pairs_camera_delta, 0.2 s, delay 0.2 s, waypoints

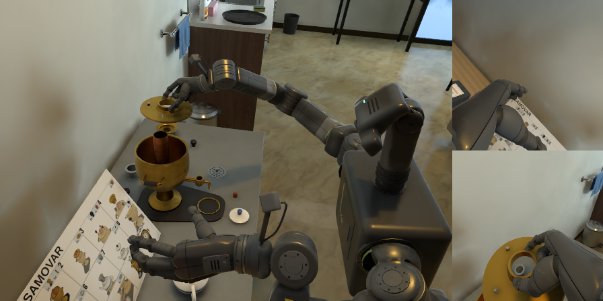R -190 -157 1117, -67 72 16, -43 -56 71, 34, tips 19 13 125, 21 79 126, 6 45 63, -10 43 56, -22 42 51. L -104 132 578, -65 -28 71, 75 -35 56, 96, tips 15 12 123, 21 -106 124, 4 -106 125, -13 -107 122, -28 -104 102. Base. Camera 921, 6 -80 -60

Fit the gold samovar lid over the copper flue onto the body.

R: position x=-22 y=+55 z=-59 rotation rx=-0.1 ry=+1.8 rz=+1.8 grip=-15 thumb thumb_x=+6 thumb_y=+38 thumb_z=-11 index index_x=-1 index_y=-39 index_z=-13 middle middle_x=+0 middle_y=+0 middle_z=+0 ring ring_x=+0 ring_y=+0 ring_z=+0 little little_x=+1 little_y=-1 little_z=+0 | L: position x=+0 y=+1 z=-1 rotation rx=+0.1 ry=-0.1 rz=-0.2 | base forward=+0 left=-1 turn_left=+0.0
